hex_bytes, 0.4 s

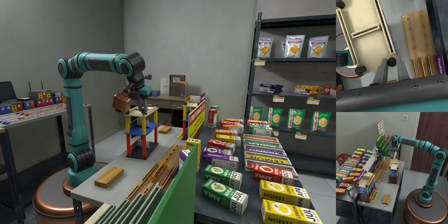R -118 196 862, 14 92 36, 94 0 -35, 20. Base. Camera 458, 0 24 97, 100 -1 0

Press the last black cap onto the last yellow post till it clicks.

7D1801864800800800FFF800800800
